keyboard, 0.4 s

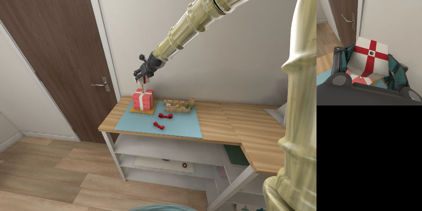R -112 261 727, -47 58 67, 82 -1 58, 80. Camera 543, 0 58 81, 100 0 0

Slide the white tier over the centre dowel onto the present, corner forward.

> f52 w1 x8
